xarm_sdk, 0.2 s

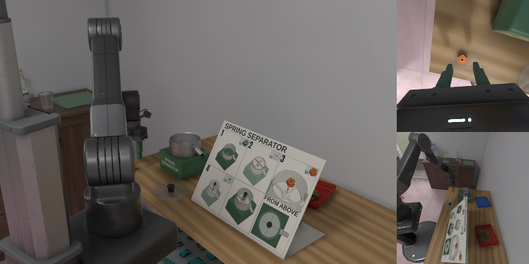R 503 386 69, 1 0 -100, 11 -99 0, 43. Base. Camera -568 -758 777, 74 57 -37, 61 -79 0
arm.set_servo_cartesian([503.0, 385.8, 69.2, 179.9, -0.5, 6.1])
arm.set_gripper_position(331)
base.move(0.0, 0.0, 0.0)

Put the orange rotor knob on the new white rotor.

arm.set_servo_cartesian([501.8, 387.0, 54.1, 180.0, -0.1, 7.5])
